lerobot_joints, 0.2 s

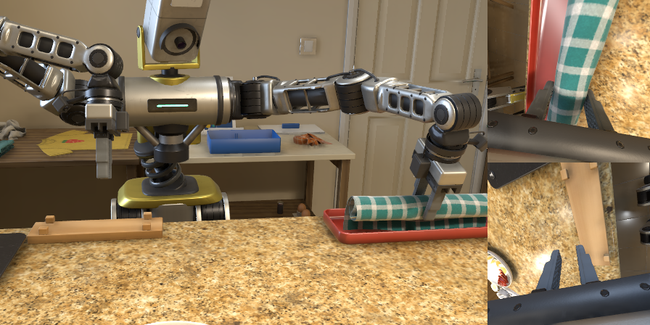R joints 139 41 -118 125 -76 74 -8, 389 -149 132, 33 -3 -94, -94 10 -33, 24. L joints 104 39 -115 35 105 -110 -103, 500 455 71, -34 3 -94, 93 -8 -35, 46. Torso joints 370. Base. Camera 1312 -84 415, -94 20 -28, 21 98 2
{"right_j1.pos": 139.4, "right_j2.pos": 41.1, "right_j3.pos": -118.2, "right_j4.pos": 125.2, "right_j5.pos": -76.0, "right_j6.pos": 73.6, "right_j7.pos": -8.1, "right_grip.pos": 22, "left_j1.pos": 104.1, "left_j2.pos": 39.1, "left_j3.pos": -114.6, "left_j4.pos": 34.8, "left_j5.pos": 104.6, "left_j6.pos": -110.0, "left_j7.pos": -102.5, "left_grip.pos": 42, "t1.pos": 370.0, "forward.pos": 0.0, "left.pos": 0.0, "turn_left.pos": 0.0}

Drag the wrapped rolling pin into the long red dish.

{"right_j1.pos": 139.4, "right_j2.pos": 41.1, "right_j3.pos": -118.2, "right_j4.pos": 125.2, "right_j5.pos": -76.0, "right_j6.pos": 73.6, "right_j7.pos": -8.1, "right_grip.pos": 22, "left_j1.pos": 105.2, "left_j2.pos": 45.6, "left_j3.pos": -114.1, "left_j4.pos": 46.5, "left_j5.pos": 104.3, "left_j6.pos": -107.9, "left_j7.pos": -96.9, "left_grip.pos": 27, "t1.pos": 370.1, "forward.pos": -0.1, "left.pos": 0.1, "turn_left.pos": 0.0}
